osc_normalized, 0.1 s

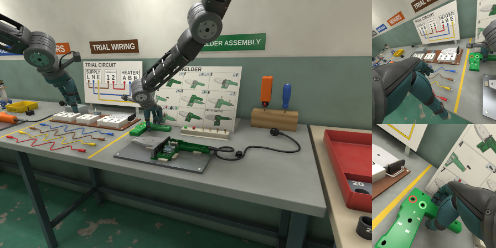R 423 55 15, 3 4 -100, 88 -48 1, 46, tips 15 16 124, 24 77 125, 6 77 125, -10 40 66. L 223 300 195, 5 -14 -99, -97 -25 -1, 96, tips 15 12 123, 21 -106 124, 4 -106 125, -13 -107 122. Base. Camera -571 6 399, 93 -10 -36, -13 -99 -4

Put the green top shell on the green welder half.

[0.000, 0.000, 0.000, 0.000, 0.000, 0.000, 0.18, 0.000, 0.032, 0.000, 0.000, -0.025, 0.000, 0.000, -0.032, -0.001, 0.000, 0.000, 0.000, 0.000, 0.000, 0.000, 0.000, 0.000, 0.000, -1.00, 0.000, 0.000, 0.000, 0.000, 0.000, 0.000, 0.000, 0.000, 0.000, 0.000, 0.000, 0.000, 0.000, 0.000, 0.000]
